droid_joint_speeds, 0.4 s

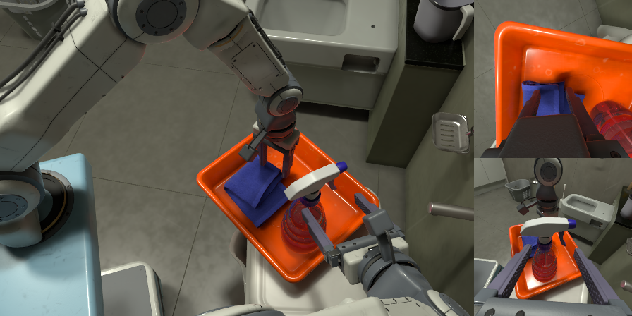R joints -5 44 98 72 63 44, 733 62 756, -3 85 -53, 100 3 0, 76. L joints 9 47 106 0 26 31, 700 255 590, 0 0 -100, 65 -76 0, 45. Torso joints 482. Camera 551 -170 1353, 9 52 -85, 97 -25 -6

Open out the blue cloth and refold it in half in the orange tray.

[0.00, 0.00, 0.00, 0.00, 0.00, 0.00, 0.04, 0.00, 0.07, 0.00, 0.02, -0.08, -0.02, 0.44, 0.000]
